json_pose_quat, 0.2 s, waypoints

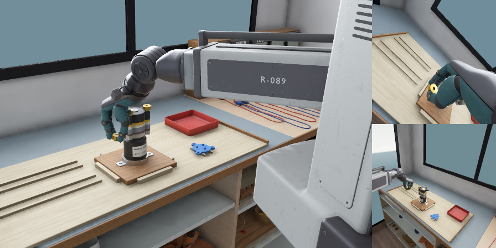R 498 400 169, 1 -1 -100, 86 51 0, 16, tips 15 32 122, 24 62 122, 6 65 123, -8 28 64, -17 31 56. Base. Camera -399 533 572, 87 -31 -38, -32 -95 3
{"arm": {"position": [0.498, 0.400, 0.169], "rotation": [0.004, 0.496, 0.868, -0.002], "gripper": 0.016, "thumb": [0.015, 0.032, 0.122], "index": [0.024, 0.062, 0.122], "middle": [0.006, 0.065, 0.123], "ring": [-0.008, 0.028, 0.064], "little": [-0.017, 0.031, 0.056]}, "base": [0.000, 0.000, 0.000]}

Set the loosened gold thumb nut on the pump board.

{"arm": {"position": [0.485, 0.406, 0.122], "rotation": [0.004, 0.600, 0.800, -0.003], "gripper": 0.002, "thumb": [0.016, 0.045, 0.117], "index": [0.023, 0.057, 0.121], "middle": [0.006, 0.055, 0.119], "ring": [-0.008, 0.029, 0.063], "little": [-0.016, 0.031, 0.057]}}
